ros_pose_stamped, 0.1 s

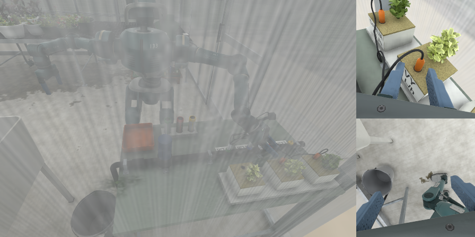R 170 -519 129, 0 0 -100, -100 0 0, 110. L 598 601 128, 46 72 -52, 84 -54 0, 36. Base. Camera 1039 164 644, -77 4 -63, 1 100 6
right_pose: {position: {x: 0.1698, y: -0.5194, z: 0.1293}, orientation: {x: -0.707, y: 0.708, z: 0.001, w: 0.000}}
right_gripper: {position: 0.1100}
left_pose: {position: {x: 0.5976, y: 0.6015, z: 0.1285}, orientation: {x: -0.765, y: -0.417, z: -0.430, w: 0.234}}
left_gripper: {position: 0.0364}
base: {forward: 0.0000, left: 0.0000, turn_left: 0.000}

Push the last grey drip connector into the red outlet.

right_pose: {position: {x: 0.1697, y: -0.5191, z: 0.1295}, orientation: {x: -0.707, y: 0.708, z: 0.000, w: 0.000}}
left_pose: {position: {x: 0.5624, y: 0.5872, z: 0.1469}, orientation: {x: -0.832, y: -0.356, z: -0.390, w: 0.172}}
base: {forward: 0.0000, left: 0.0001, turn_left: 0.000}
